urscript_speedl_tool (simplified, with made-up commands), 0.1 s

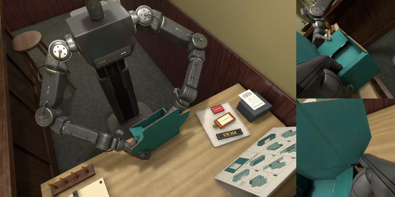R -110 902 373, 69 46 57, 45 34 -82, 81, tips -2 -12 100, 19 90 104, 3 101 103, -13 108 94, -29 98 78. L 25 929 513, -1 100 0, 83 1 56, 6, tips 14 -28 103, 17 -46 104, 3 -47 104, -10 -57 102, -24 -47 92. Base. Camera 1818, -8 81 58, 99 10 0

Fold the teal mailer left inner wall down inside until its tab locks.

right: speedl(in_tool([0.000, 0.000, 0.000, 0.00, 0.00, 0.00]), a=5)
right: rq_move(5)
right: set_thumb([0.000, 0.000, 0.000])
right: set_index([0.000, 0.000, 0.000])
right: set_middle([0.000, 0.000, 0.000])
right: set_ring([0.000, 0.000, 0.000])
right: set_little([0.000, 0.000, 0.000])
left: speedl(in_tool([-0.012, -0.001, -0.001, 0.00, 0.00, 0.00]), a=5)
left: rq_move(255)
left: set_thumb([0.000, -0.021, -0.018])
left: set_index([-0.009, 0.011, -0.009])
left: set_middle([0.000, 0.012, -0.011])
left: set_ring([0.000, 0.015, 0.000])
left: set_little([0.008, 0.009, -0.008])
set_base([0.000, 0.000, 0.00])
